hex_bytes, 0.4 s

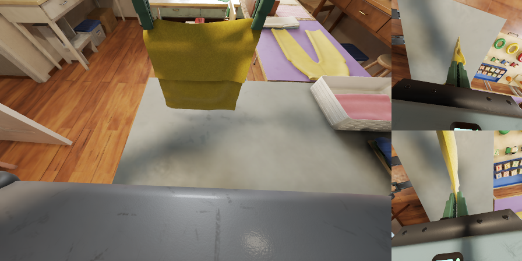R 123 113 321, -8 100 0, 3 0 100, 5. L -99 116 329, 10 99 0, 2 0 100, 3. Base. Camera 428, 0 86 51, 100 0 0

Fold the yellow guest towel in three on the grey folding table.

800800800800800800F187FD7FF7FA800800800FFF66A682803
